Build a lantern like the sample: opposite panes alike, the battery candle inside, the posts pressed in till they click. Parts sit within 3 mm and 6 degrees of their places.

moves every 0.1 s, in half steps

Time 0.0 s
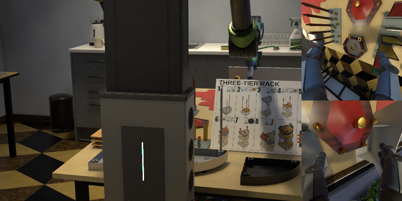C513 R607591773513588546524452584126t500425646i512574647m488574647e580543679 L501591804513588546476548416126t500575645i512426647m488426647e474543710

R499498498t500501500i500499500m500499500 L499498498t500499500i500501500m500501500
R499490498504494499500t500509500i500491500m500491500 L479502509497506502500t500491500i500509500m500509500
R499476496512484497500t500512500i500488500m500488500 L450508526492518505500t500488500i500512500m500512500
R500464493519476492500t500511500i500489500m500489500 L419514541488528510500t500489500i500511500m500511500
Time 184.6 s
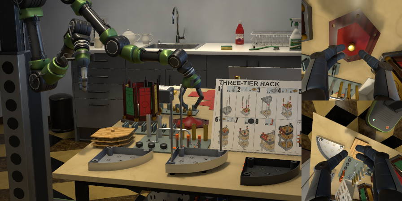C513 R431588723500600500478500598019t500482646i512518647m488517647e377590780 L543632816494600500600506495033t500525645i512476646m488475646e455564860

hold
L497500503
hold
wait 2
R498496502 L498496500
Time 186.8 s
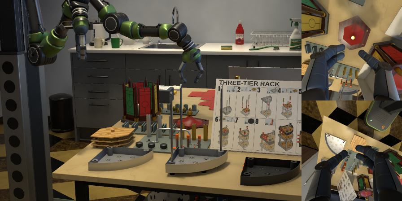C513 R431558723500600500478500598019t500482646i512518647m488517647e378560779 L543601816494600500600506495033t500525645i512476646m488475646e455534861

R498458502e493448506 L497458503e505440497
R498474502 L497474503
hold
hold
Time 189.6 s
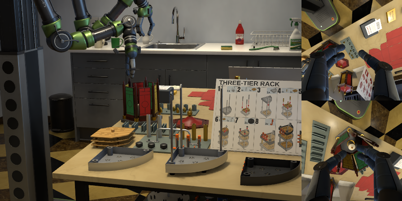C513 R474595831496599512476487596024t500479646i512520647m488520647e395549803 L490552911500600499574500567033t500525645i512476646m488475646e412553895

R534524628 L484488522
R528518609
R521512586
R511506553
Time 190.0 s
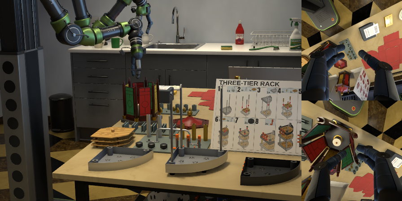C513 R479599850496599512476487596024t500479646i512520647m488520647e404543813 L488551914500600499572500570033t500525645i512476646m488475646e412553896

hold
R499500506502500500500
hold
hold
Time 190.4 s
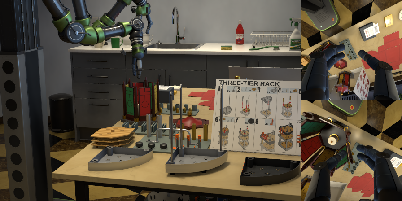C513 R480599853496599513476486596024t500479646i512520647m488520647e406542815 L488551914500600500572500570033t500525645i512476646m488475646e412553896

hold
hold
hold
R497498497 L497498497
R497498495
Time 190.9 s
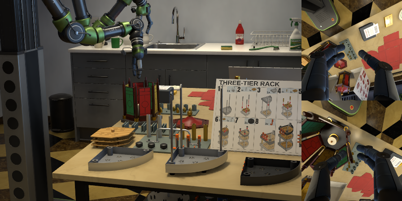C513 R480599853496599513476486596024t500479646i512520647m488520647e406542815 L488551914500600499572500570033t500525645i512476646m488475646e412553896

hold
hold
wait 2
R495504497
R495512497
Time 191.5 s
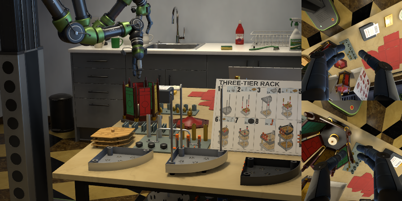C513 R480599852496599513476486596024t500479646i512520647m488520647e405542815 L488551914500600500572500570033t500525645i512476646m488475646e412553896

R495526495
R497538497
R497542497
R498540498
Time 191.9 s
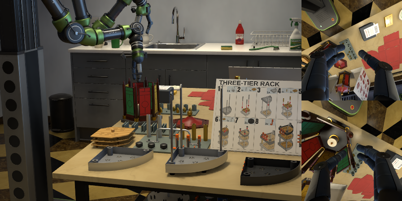C513 R480604852496599513476486596024t500479646i512520647m488520647e405542814 L488551914500600500572500570033t500525645i512476646m488475646e412553896

R498530498
R498522498t500505500i500496500m500496500
R498512498t500506500i500495500m500495500
R498506498t500506500i500495500m500495500
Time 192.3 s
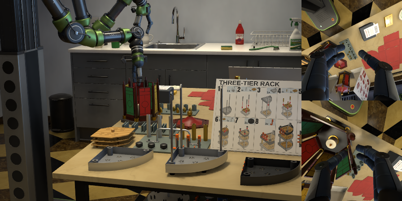C513 R480609852496599513476486596018t500482646i512517647m488518647e406542815 L488551914500600500572500570033t500525645i512476646m488475646e412553896

Rt500506500i500495500m500495500
Rt500506500i500495500m500495500
Rt500506500i500495500m500495500
Rt500506500i500495500m500495500
